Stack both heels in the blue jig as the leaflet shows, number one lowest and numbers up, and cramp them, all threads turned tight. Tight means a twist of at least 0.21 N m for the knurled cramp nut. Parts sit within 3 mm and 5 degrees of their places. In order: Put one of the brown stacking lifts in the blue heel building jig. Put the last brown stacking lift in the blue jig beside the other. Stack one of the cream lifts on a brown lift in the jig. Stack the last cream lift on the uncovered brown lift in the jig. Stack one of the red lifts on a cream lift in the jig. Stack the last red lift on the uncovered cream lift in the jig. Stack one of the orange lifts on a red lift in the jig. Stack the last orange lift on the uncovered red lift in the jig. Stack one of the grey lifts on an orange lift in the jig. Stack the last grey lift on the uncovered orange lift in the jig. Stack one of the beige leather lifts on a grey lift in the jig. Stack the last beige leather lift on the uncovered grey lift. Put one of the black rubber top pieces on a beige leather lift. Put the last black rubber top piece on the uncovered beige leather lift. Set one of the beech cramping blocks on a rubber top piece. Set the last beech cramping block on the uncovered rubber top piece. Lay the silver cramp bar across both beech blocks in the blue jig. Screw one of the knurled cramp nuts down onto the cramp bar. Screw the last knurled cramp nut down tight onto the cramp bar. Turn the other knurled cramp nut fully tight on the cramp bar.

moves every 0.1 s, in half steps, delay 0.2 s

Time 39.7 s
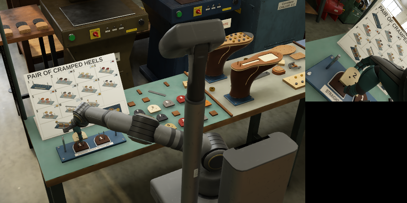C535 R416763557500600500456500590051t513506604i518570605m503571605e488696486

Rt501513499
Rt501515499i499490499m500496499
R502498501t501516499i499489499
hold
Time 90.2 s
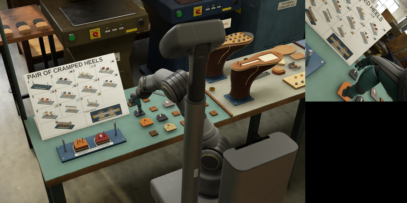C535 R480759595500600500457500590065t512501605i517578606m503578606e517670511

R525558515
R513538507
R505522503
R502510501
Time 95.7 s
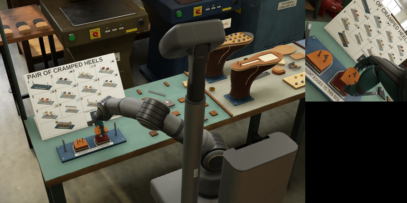C535 R437764568501600500456500590047t513508605i518568605m503567605e496684490

R502512501t501511499
R502508501i500494500
hold
Ri500495500
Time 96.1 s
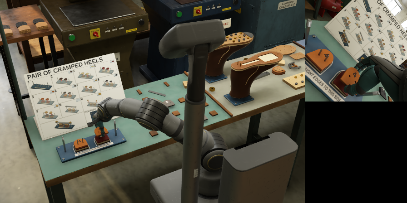C535 R437765568500600500456500590047t513508604i517568605m503567605e495684490

hold
Rt500510499m501496499
R501506502t500505500i500497500m500498500
R501518502t500500501i500499500m500499500
R501530502t500499500i500501500m500501500
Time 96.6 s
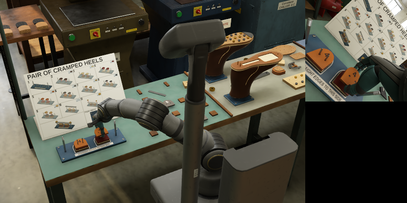C535 R437766568500600500456500590048t513507604i518568605m503568605e495684490

R502536501t500499500i500502500m500501500
R502530501
R502518501
hold
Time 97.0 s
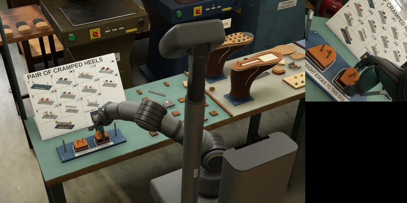C535 R437772568501600500456500590051t513505605i518570606m503569606e493687491

hold
hold
Rt500495500i500506500m500509500
R502494501m500510500
R502478501t500497500m500509499
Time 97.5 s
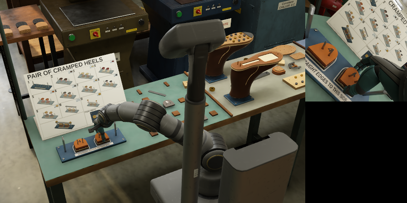C535 R437772568500600500456500590052t513505605i518571606m503569606e493687491

R501456502m500502500
R501426502m500499500
R509404504
R540404515
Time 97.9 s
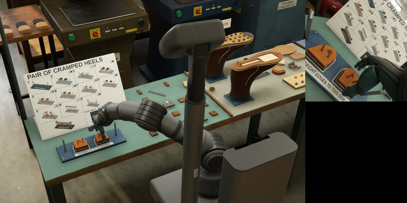C535 R437768568500600500456500590063t513502605i518576606m503578605e495684490

R576422526
R606452536500502500500
R622476540
R627492544e566456524
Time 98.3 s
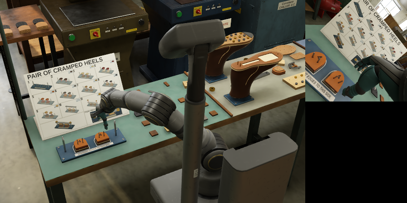C535 R446752570500600500456500590062t513502605i518576606m503577605e505675490

R629498544498502499500
R631500545
R631500545500504500500
R629500542
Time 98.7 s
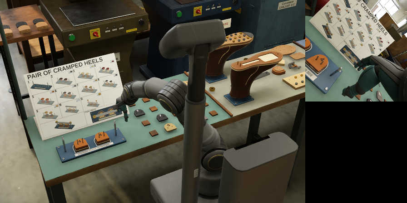C535 R468750578500600500457500590062t513502605i518576606m503577605e518667496

R629500542
R629500544498502499500
R629500544
R629502544501504498500
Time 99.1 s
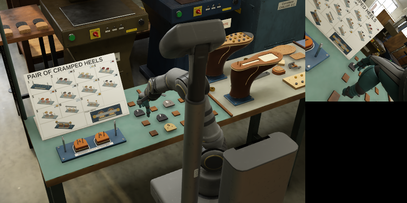C535 R491750585499600500459499591062t513502605i518576606m503577605e531663501

R629506544
R627518544501502498500
R625530543500502500500
R621544542500502500500e488520561
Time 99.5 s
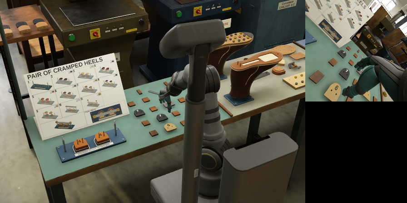C535 R514751593500600500460500592062t513502605i518576606m503577605e536663506

R615554541
R608562537
R600564535501502498500
R580558527
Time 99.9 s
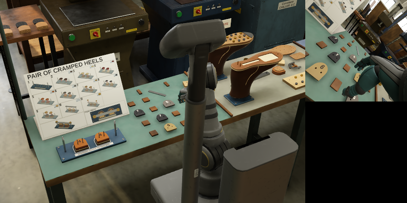C535 R535759600500600500461500592062t513502605i518576606m503577605e535667518

R557548519
R532532511
R517520505
hold
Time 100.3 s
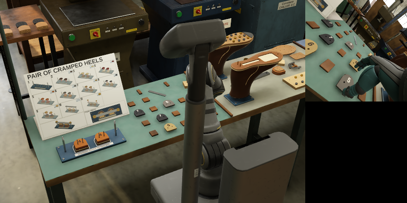C535 R549769605500600499462501592062t513502605i518576606m503577605e536673528

R500504500
hold
hold
hold
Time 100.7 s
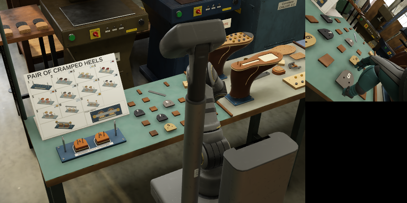C535 R550771605500600500462500592062t513502605i518576606m503577605e536673529

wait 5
R498516499t500502500i500499500m500499500
R498532499501498502500t500511500i500493500m500496499
R500538500t500503500i500499500m500499500
R501534502t500512500i500492500m500495500
Rt500496500i500502500m500500501
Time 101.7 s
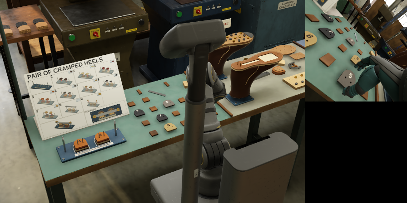C535 R550774605500600500461500592054t513507605i518573606m503575605e537675531

R500510500
Rt500493500i500504500m500502500
Rt500497500
hold
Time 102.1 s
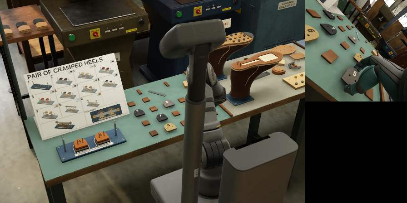C535 R550778605499600500461499592055t513506605i518573606m503574606e537676533

Rt500501500i500499500m500497500
Rt500503500i500497500m500495500
R499500502
Rt500503500i500496500m500495500
Rt500503500i500496500
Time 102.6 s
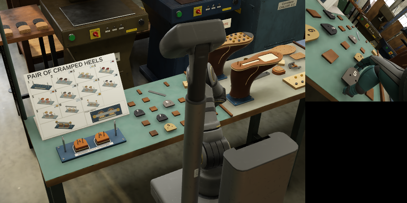C535 R550778605499600500461499592054t513505605i518573606m503572606e537676533

R500492500t500503500i500496500
R496482499t500503500
R481464493t500503500m500498500
R464448486t500514499i500492499m500494499
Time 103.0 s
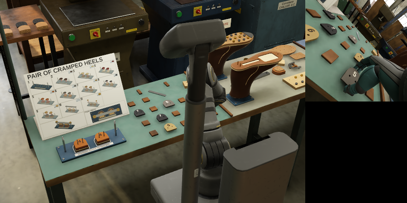C535 R550777605499600500461499592048t513508605i518569606m503568606e537676532

R438434477t501524496i499485498m500491498
R417428470498498499500t502527495i499483497m500490498
R400426463i499483497m501488498
R394428462t501520497i500486498m501490498
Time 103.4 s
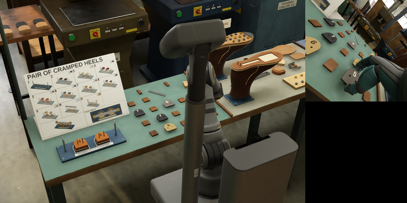C535 R542768602499600501461499592044t513510605i518567605m503567605e535669522

R390434461t500515498i500489499m501492499
R387444460500498500500t500512499i500492499m501494499
R381458458t500509499i499495499m500495499
R377470457t500507499i499496499m500496499
